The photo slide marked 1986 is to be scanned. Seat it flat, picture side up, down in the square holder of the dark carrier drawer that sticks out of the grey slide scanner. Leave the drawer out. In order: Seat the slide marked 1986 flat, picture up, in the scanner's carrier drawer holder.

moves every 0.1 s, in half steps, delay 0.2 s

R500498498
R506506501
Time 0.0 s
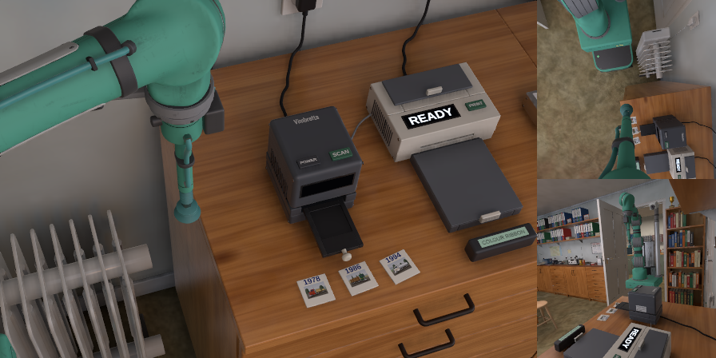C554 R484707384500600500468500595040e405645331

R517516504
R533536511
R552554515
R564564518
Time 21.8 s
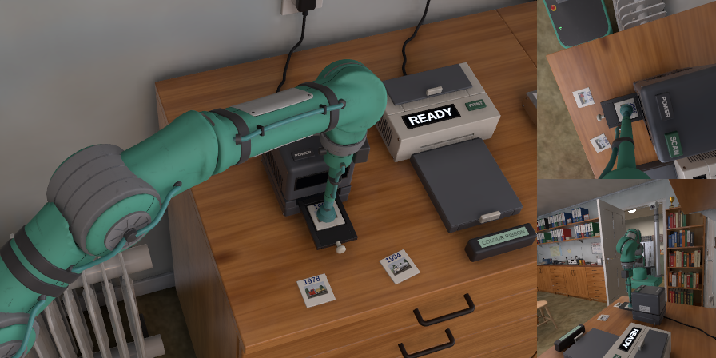C554 R536782433500600500479500598040e461688375

R500448496
R503420490
R506406479
R509406467
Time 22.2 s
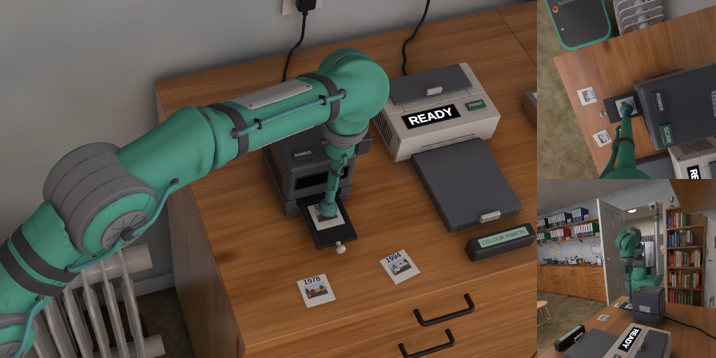C554 R537774433500600500479500598040e461686375

R509426465
R507450471
R504474480
R501488490
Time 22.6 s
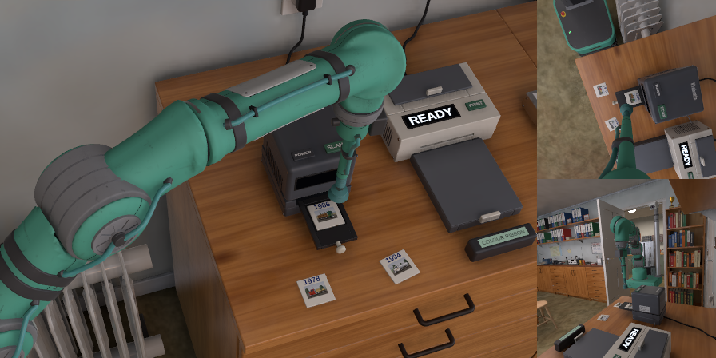C554 R539757427500600501479500598040e460682371

hold
hold
hold
hold
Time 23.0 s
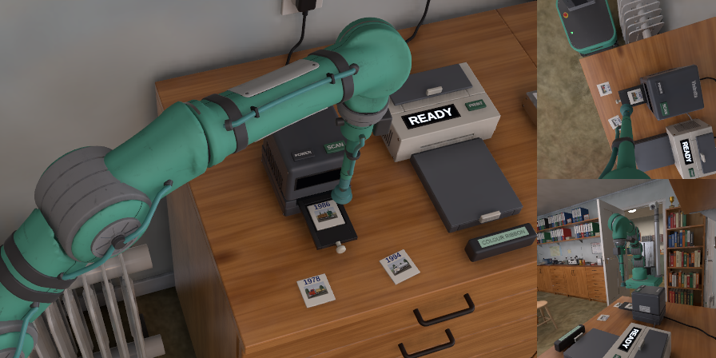C554 R539755425500600500479500598040e460681370

R498496498
hold
hold
R498498498
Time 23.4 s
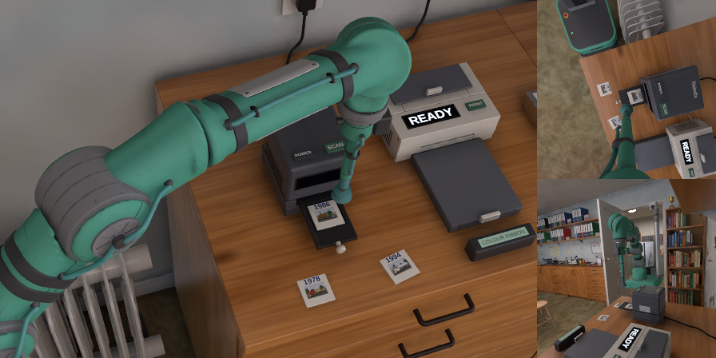C554 R539755425500600500479500598040e460682370

hold
hold
hold
hold
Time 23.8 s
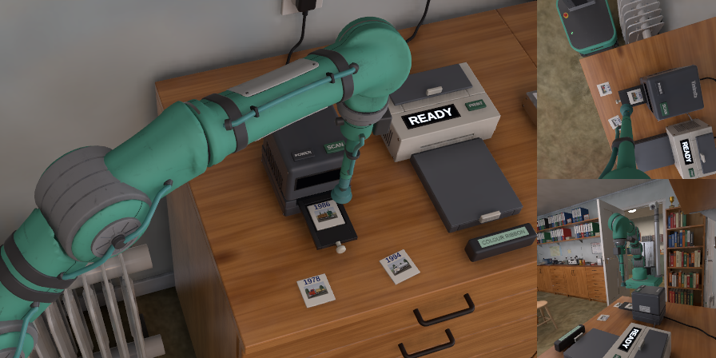C554 R539755425500600500479500598040e460682370

done
